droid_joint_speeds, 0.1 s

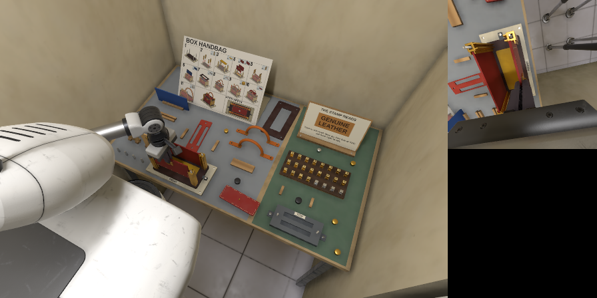R joints -102 99 84 142 79 86 49, 497 142 155, 0 -1 -100, -100 0 0, 3. Torso joints 673. Base. Camera 142 -304 1007, 47 27 -84, 44 -89 -4

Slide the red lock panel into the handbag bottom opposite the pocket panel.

[0.04, -0.08, 0.26, 0.01, 0.25, -0.10, -0.03, 1.00, 0.000, 0.000, 0.000, 0.00]
